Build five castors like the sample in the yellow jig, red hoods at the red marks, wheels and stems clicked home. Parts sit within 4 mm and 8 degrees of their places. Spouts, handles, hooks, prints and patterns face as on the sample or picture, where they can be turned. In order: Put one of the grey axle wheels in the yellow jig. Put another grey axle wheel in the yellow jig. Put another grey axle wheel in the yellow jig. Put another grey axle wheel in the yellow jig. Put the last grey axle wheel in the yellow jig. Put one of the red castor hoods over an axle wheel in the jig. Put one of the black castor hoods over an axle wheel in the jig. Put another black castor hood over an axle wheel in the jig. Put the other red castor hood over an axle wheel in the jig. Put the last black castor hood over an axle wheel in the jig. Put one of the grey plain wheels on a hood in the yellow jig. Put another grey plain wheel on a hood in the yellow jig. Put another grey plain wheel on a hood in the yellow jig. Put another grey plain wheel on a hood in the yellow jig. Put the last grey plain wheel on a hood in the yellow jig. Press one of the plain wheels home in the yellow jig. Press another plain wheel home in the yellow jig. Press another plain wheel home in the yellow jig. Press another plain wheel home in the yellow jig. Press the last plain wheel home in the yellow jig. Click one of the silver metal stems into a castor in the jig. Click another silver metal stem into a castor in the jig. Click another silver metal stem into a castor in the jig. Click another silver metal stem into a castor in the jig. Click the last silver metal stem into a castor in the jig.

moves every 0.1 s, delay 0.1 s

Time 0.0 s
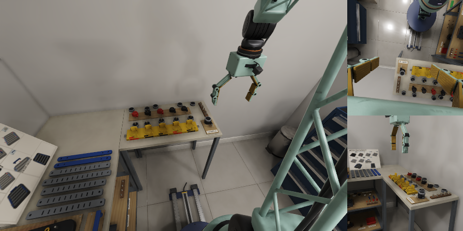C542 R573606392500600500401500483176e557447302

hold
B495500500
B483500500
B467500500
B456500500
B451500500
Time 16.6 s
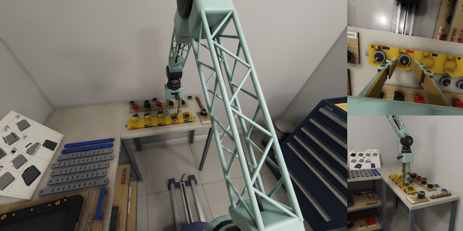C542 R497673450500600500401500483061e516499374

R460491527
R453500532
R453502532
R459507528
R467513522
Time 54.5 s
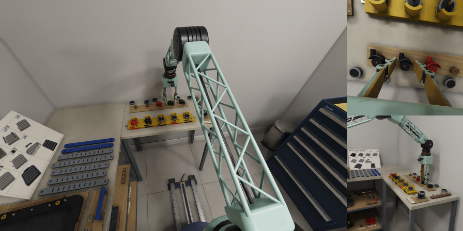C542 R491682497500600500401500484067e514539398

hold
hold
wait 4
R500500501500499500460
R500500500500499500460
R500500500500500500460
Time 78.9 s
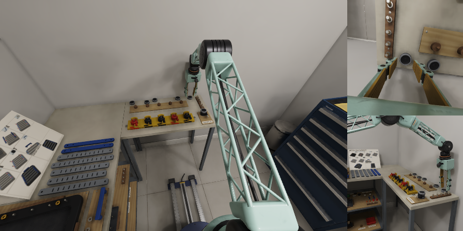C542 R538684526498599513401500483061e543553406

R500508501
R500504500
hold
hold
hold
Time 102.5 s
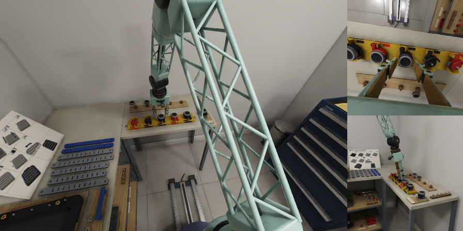C542 R474675444496597524401500483061e502494364

R500493500
R499486501
R495484507
R490490516
R482497528499500500500
R476499538498500500500
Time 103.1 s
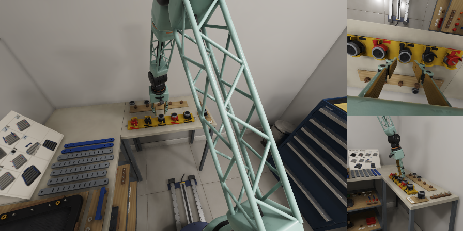C542 R472670447496597524401500483061e502492363

R471501544
R470500546499500500500
R471500546500500500500
R471501547500500500500
R470501546500500500500
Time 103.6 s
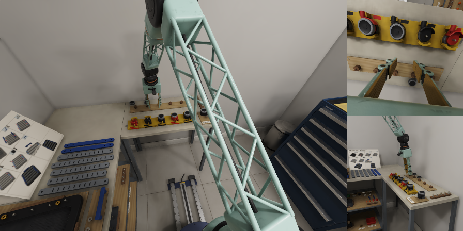C542 R458669469497598519401500483061e495507372

R470501547
R470501547501500501500
R471501546501500501500
R472503544501500501500
R474506541501500501500
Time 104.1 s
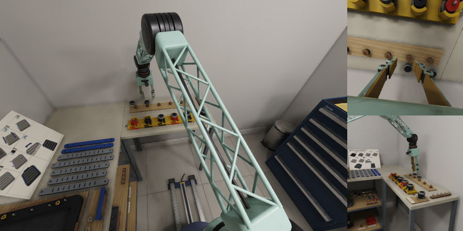C542 R443669492498599515401501483061e487530384

R480515532
R486524523
R493525513
R498519506
R501510501502500501500
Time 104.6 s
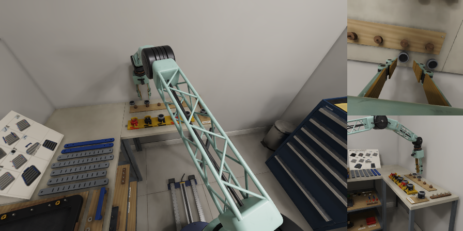C542 R433678507498599514401501484061e482557393

hold
hold
hold
R504504502499500500500
R507508503
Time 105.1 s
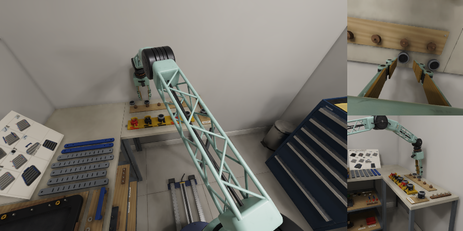C542 R433679507497599515401500484061e482556393

R507514503
R503516501499500500500
R500515500
R500512500
R500504499
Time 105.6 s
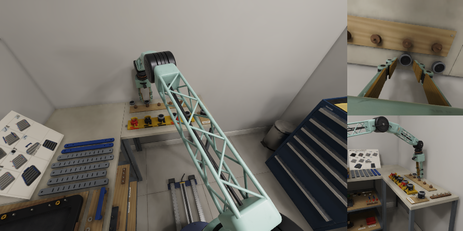C542 R436686508498599513401500484061e483562395

hold
hold
hold
R500500500500500500460
R500500500500500500460
R500500500500500500460
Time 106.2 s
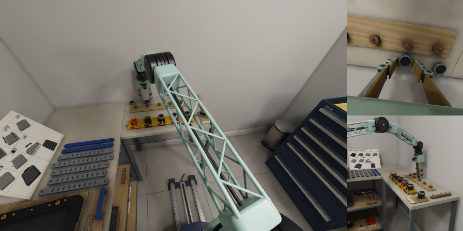C542 R436687508498599513401500484061e483562395

R500500500500500500460
R500500500500500500490
R500500500500500500490
R500495500500500500490
R500486500
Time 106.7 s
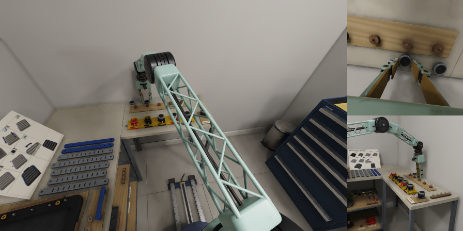C542 R436687508498599513401500484048e483562395

R500472498
R501459494
R503457483
R506465469
R508479458
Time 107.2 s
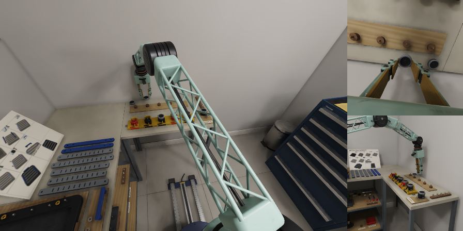C542 R436672505497599514401500484048e484548391

R510490449
R511497445
R511500443
R511500444
R510500444
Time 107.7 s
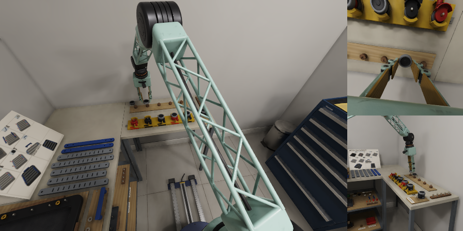C542 R441667479497599516401499483048e487518377

R510500444
R511500444
R510502447
R508505454
R506509466
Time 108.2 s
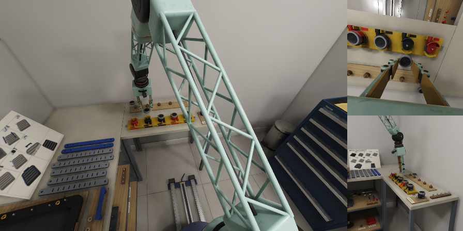C542 R447667448497599516401499483048e488498361

R504511481
R502512493
R500508499
hold
hold
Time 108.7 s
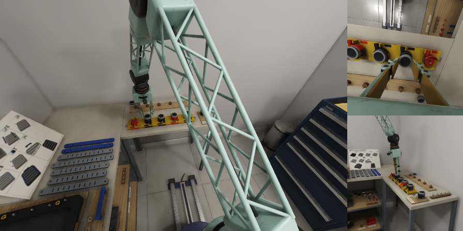C542 R448671440498599513401500484048e487498361

R500501500
R500504500
R500506500
R500507501
R500507501
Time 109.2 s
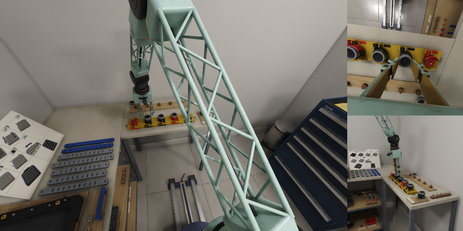C542 R448673440498599513401500484048e487499362

R500506500
R500504500
hold
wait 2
R500501500500500500512
hold
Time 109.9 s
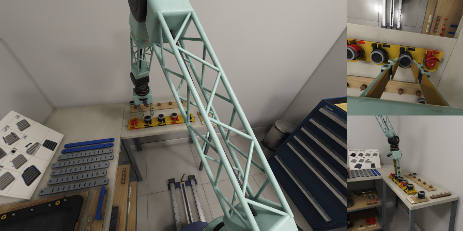C542 R448675441498599513401500484048e487500363

hold
hold
hold
hold
R500492500
R499485501
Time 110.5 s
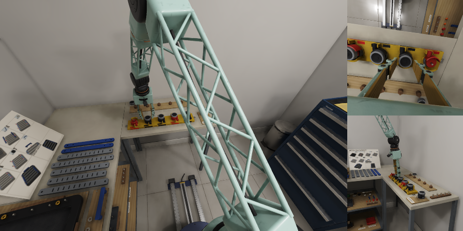C542 R448675441498599513401500484061e487500363

R494484507
R487490516501500500500
R478497528
R470499538502500500500
R465501543
